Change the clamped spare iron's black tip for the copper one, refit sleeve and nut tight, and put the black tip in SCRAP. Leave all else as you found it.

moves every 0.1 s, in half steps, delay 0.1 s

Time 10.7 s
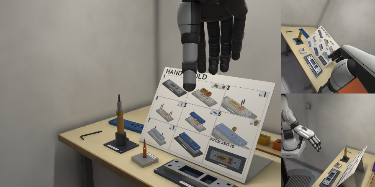C515 R532531388499600500538500593136t521485675i530648677m506649678r482650673l460647646e423452345

hold
B504502500
B515506500
R499500502 B530512500
B542518500
B550521500
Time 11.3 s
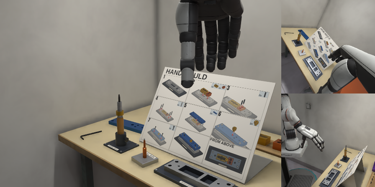C515 R532531400499600500538500593136t521484675i530648677m506649678r482650673l460647646e423452357

B552522499
B547520499
B540517500
B529512500
B514506500
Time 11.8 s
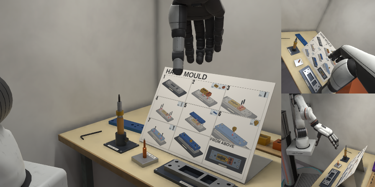C515 R532531427499600499538501593136t521484675i530648677m506649678r482650673l460647646e423452382

hold
hold
hold
hold
hold
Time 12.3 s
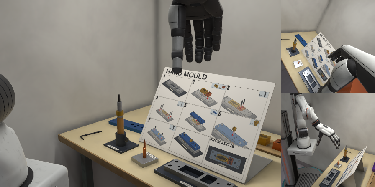C515 R532531427499600500538501593136t521484675i530648677m506649678r482650673l460647646e422452383

hold
hold
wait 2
Re498510501
R500498500e498518501
Re498522499
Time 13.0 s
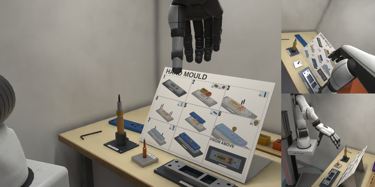C515 R532531427499600500538500593136t521484675i530648677m506649678r482650673l460647646e422454383

R498496501e498524499
Re498530499
Re498534501
Re500538500
Re500540500
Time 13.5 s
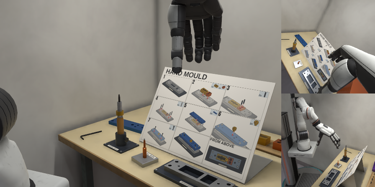C515 R531530427500600500538500593136t521484675i530648677m506649678r482650673l460647646e421463383

Re500540500
Re502540499
Re502542501
Re504542501
Re504542501
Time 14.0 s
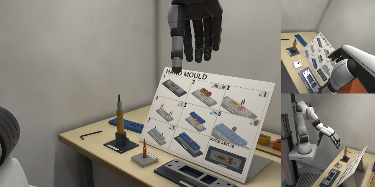C515 R532530427500600500538500593136t521484675i530648677m506649678r482650673l460647646e422474383

Re506542500
Re506540500
Re506536500
Re504528501
R498500499e504522501
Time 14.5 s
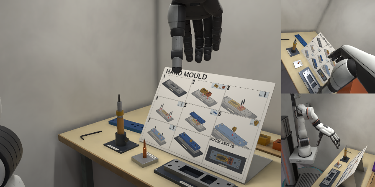C515 R532530427500600500538500593136t521484675i530648677m506649678r482650673l460647646e423484383

Re504520501
R500502500
hold
Re502504499
hold
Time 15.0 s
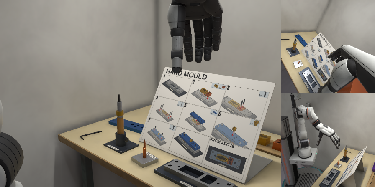C515 R532530427499600500538500593136t521484675i530648677m506649678r482650673l460647646e424487383

hold
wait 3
Ri501500500r500495501
Ri502500500m501500500r500467498l502482507
Ri503500500m502500500r502419471l506440504
Rm503500500r503417436l510412472
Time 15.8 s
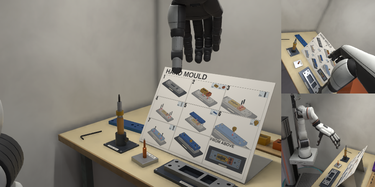C515 R532531427499600500538500593136t521485675i531648677m506649678r482627673l461636651e424487383

Rr503448427l508431436
Ri501500500r501486452l503469440
Rr501499482l501497469
Rr500501495l500502490
R497498503500502500500t500504501i500493501m500496500r500500498l501502495
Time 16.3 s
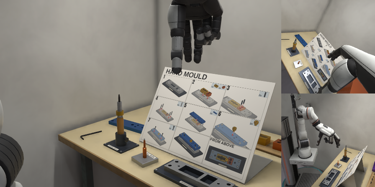C515 R532531427499600500538500593136t521484675i534648677m509649678r486557596l469554589e424487383

R494496508500506500500t500509501i500488501m500491500
R488494516500514500500t500511501i500486500m500488500r500500499
R477494528500524500500t500513500i500489500m500488500
R467496539500532500500t500512500i500489500m500488500
R465498545499534498500t500513500i500487500m500488500
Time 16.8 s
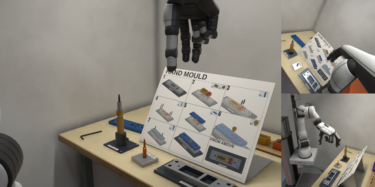C515 R528530431499600500550501586113t522499677i533631678m509635678r486557594l470556585e416487382

R466500547501536498500t500514500i500488500m500488500
R464500548501538498500t500513500i500490500m500488500
R464502548502538499500t500509500i500495500m500489500
R465504545502536499500t500503500i500497500m500495500
R465506545500536500500m500499500
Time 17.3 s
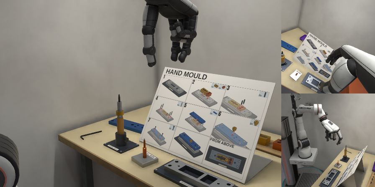C515 R519530444499600500577501563078t522517677i533616678m509616678r486557594l470556585e406489374

R466506547500536500500t500512499i500492499m500495499r500500498l500500498
R466506549500538500500t500502500i500499500m500498500r501500500l500499500
R466506547502538499500r500500501
R467508545502536499500r500500501l501500501
R468510547500536500500
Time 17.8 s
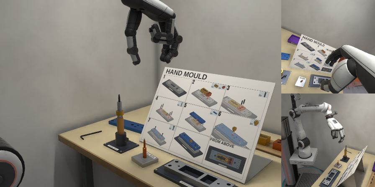C515 R509532457500600500595500532073t522520676i533614678m509614678r486557594l470555585e410489368

R468512547501536502500t500499500
R468514547501538502500
R467514545501536502500
R467516545499536502500
R469516544499536502500
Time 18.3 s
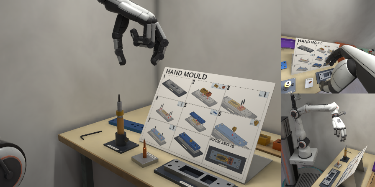C515 R500535470501600501600499497074t522519677i533614678m509614678r486557594l470556585e420488376

R469518544499536502500
R467522545499538504500
R467524545499538504500
R470526542499536502500
R472528541501536502500
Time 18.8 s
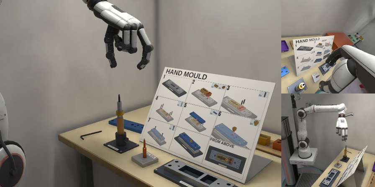C515 R492540482501600500593499462074t522519677i533614678m509614678r486557594l470556585e427488394

R472532539501536504500
R475536534499536504500
R477542529499538502500
R485548521501536502500
R491548513501530502500
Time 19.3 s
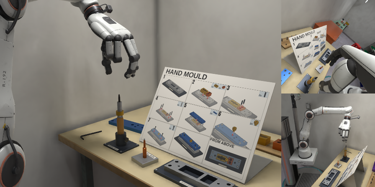C515 R484550492501600500574499432074t522519677i533614678m509614678r486557594l470556585e431492412

R497536505501516502500
R500524500
R501510496501500502500
hold
hold
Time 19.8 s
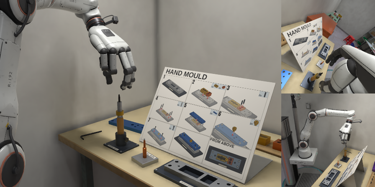C515 R484558493500600500566500425074t522519677i533614678m509614678r486557594l470556585e432493415

R499498498
hold
hold
R501496496
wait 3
R499506498500504500500t500504500i500496500m500496500
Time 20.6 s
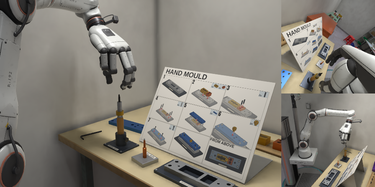C515 R484557493500600500566500425074t522519677i533614678m509614678r486557594l470556585e432493414

R499514498500510500500t500510500i500491500m500491500
R501526498500518500500t500512500i500488500m500488500
R503536497500524500500t500511500i500488500m500488500
R503542497500528500500t500510500i500489500m500489500
R501542498501530502500t500508500i500495500m500495500
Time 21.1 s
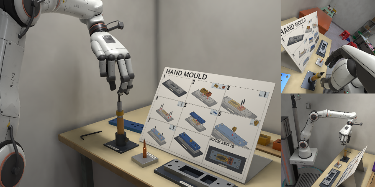C515 R484565493501600500551500414045t522533677i533599678m509599678r486557594l470556585e434495419

R501542498501530502500t500502500i500496500m500497500
R499544496500530500500t500499500i500499500
R499544498500528500500t500502499i500497499m500497499r500500499l500500499
R499542498500528500500t500502500i500499500m500499500r499500500l500500499
R501540498501528502500t500503500i500498500m500499500r500500499
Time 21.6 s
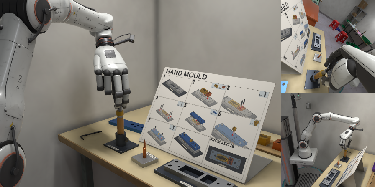C515 R484578493501600500525500403036t522537676i533594678m508594677r486557593l470556584e438500426

R501538498501526502500t500506499i500497500m500498499r500501496l500501497
R499530498501520502500t499503500i500496500m500496500r500500501l500500501
R499518498500512500500t499503500i500496500m500496500
R501504498500506500500t500502501i500496500m500497501
R501500498t500503500i500496500m500496500l501500500
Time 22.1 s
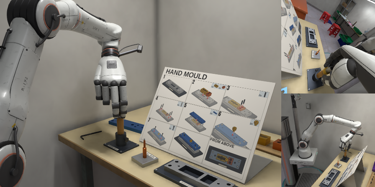C515 R484585493500600500509500400027t521542676i533589678m508590678r486557594l469555585e441502430

Rt500504500i500496500m501496500
Rt500504500i500496500m501495500
Rt500499500i500501500m500495500
Ri500501500m500495500
Rt500504499i500497499m500499499r500500499
Rt501510498i499494499m500498498r500501496l500500497
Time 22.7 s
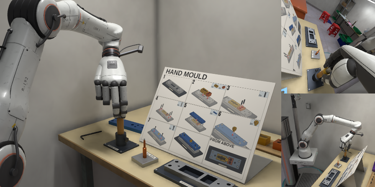C515 R484585493500600500509500400022t521543677i534587678m509585678r486557594l470556585e441502430

Rt501514497i499493498m499496497r500500496l501500496
Rt501509498i499495499m499496498r500500496l501501496
Rt501510497i499494498m500495498r500500496l501501496
R499498496500492500500t501517495i499491497m500492497r500500496
R499498498500482500500t502521493i498489496m500491496r500501496l501501497
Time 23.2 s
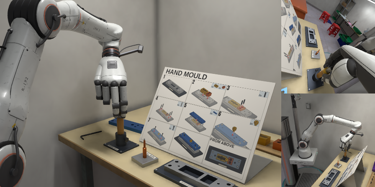C515 R484585493500600499511499401019t522545676i534586678m509584677r486557587l470557579e440502430

R499498498502470499500t501522493i498489496r500501496l500501497
R499498498502462499500t501523493i498487496m499491497r500501496l500501497
R501498498500454500500t500526491i498485495m499490496r500501496l500501497
R501498498499448498500r500501497l500501497
R501496498501444498500t499523493i497486496m500493497r500501497
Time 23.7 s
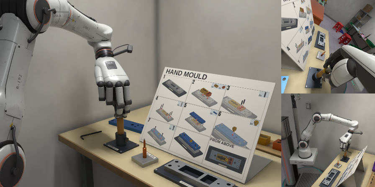C515 R484585493499600499547500412016t524547676i535586678m508581676r486559582l469558574e435497423

R503496497501438498500t499524492i497485495r499502498l500501498
R504496499502432499500t498527491i496483494m501493497
R504496499500430500500t497529490i497482494r499502499
R504496499501442498500
R502498499501462498500m500491496
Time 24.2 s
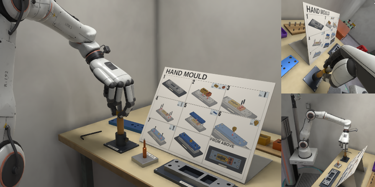C515 R484585492500600499589500454016t520547676i535585678m509583677r485561579l469559572e429491407

R501498498502482499500
Rt504529489i496485494
hold
R502498499500500500500
hold
Rt505528489i496484494
R501498498500498500500t505526491i496485495m500491496
R501496498500488500500t505523492i496487495m500493497
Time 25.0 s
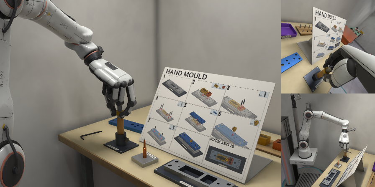C515 R484585492500600500592500462016t519547676i535585678m508583677r485561579l469559572e429490404

R501496498502472499500t504521494i497488496m500494498
R502496499502452499500t503519494i497488496m500495498
R502496499500434500500t503518494i497489496
R502496499500416500500t503517495m501496498
R502496499502410499500t503516495
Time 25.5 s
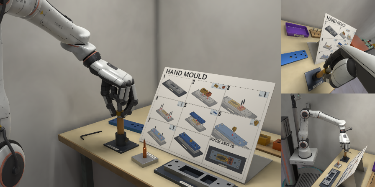C515 R484585492500600498600500504017t521546676i534586678m508583677r485561579l469559572e426487389

R502496499504418499500m501497499
R502496499504430501500m500497499
R500496500502440501500t502516496i498489497
R500496500502452499500
R500496500504456499500
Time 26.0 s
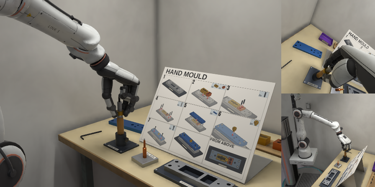C515 R484585492500600498574501568017t521546676i534586678m508583677r485561579l469559572e421487378

R500498500502460501500
R501498502502460501500
R501498502502460501500
R500498500500462500500
R500498500500460500500
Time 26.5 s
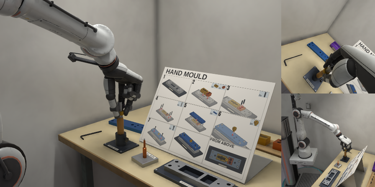C515 R485585492500600500543500590017t521546676i534586678m508583677r485561579l469559572e421487379

R500498500501458502500
R500498500501454502500
R499498502501450502500
R499498502501444502500m501498499
R498498501501438502500t502516495
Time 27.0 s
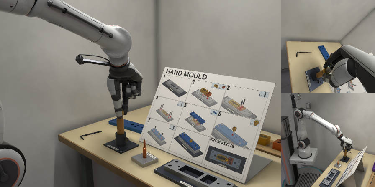C515 R485585492501600500501500600017t521546677i534586678m508583677r485561579l469559572e426487386

R498498501501428502500
R498498501499420502500
R498498501497412503500i497489496
R496498501497406503500
R496498501497410503500
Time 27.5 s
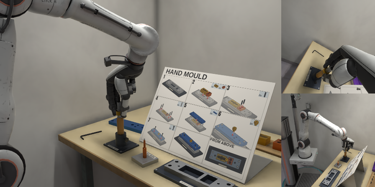C515 R485585493502600501433501574018t521546676i534586678m509583677r485561579l469559572e443491403

R496498499497424503500t501513496i498490497m500498500
R498498499497442503500t500506499i499496499m500499500
R498498499497462503500t499500500i500501500m500501500
R498498499496480501500t499499500i500501500
Rt499499500i500501500m500502500
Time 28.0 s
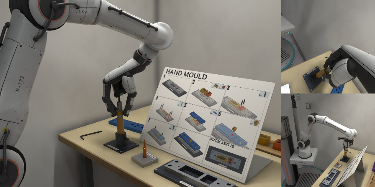C515 R485585493500600502404500527020t522544677i534588679m509584678r485561579l469559572e451497414

Rt499498500i500502500m500502500
Rt500496500i500505500m500505500r500500501l500500501
R497500497498500501500m500506500r500497504l500499502
Ri500502499r500497509l501497507
Rt500500499r500500507l502495507
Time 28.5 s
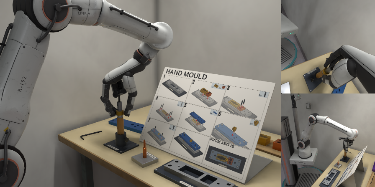C515 R484585493500600500403500526030t522540677i534593679m509590678r486559582l468559574e451497414

R499500496t500501500r500499504l501498507
Rr500500503
Rr500500503l500501504
Rr500500503
Rr500500503l501500502
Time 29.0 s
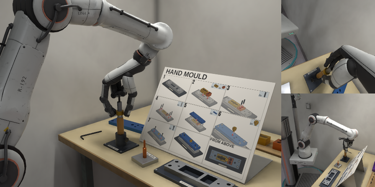C515 R484585493500600500403500526030t522541677i534592678m509592678r486558590l469556583e451497414

R499498498500504500500
R499498496500516500500r500499502
R499498496502532499500
R499496498502550499500
R499496498502566499500
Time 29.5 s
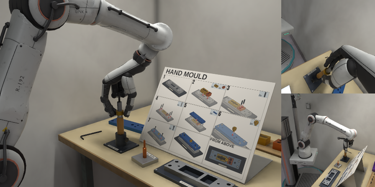C515 R484585493500600500409500542030t522541677i534592678m509592678r486557593l470556584e448494409

R499496496502582499500
R499496496502592499500
R499496498504588499500
R499496498503582497500
R498496499503574497500
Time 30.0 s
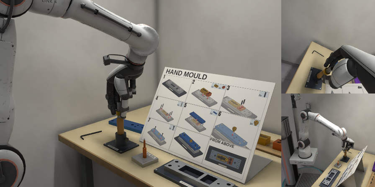C515 R484585493499600499465501594030t522541677i534592678m509592678r486557593l470556584e432488392

R498498499503566497500
R498498499501560498500
R498498499501554498500
R498498499501548498500
R499498498501542498500
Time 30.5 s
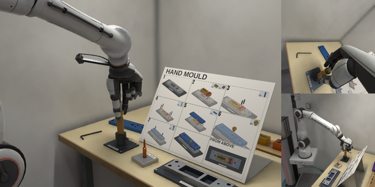C515 R484585492499600499523501597030t522541677i534592678m509592678r486557593l470556584e422487381

R500496500501538498500
R500498500499538498500
R500498500499538498500
R498500501499538498500
R498498501499538498500
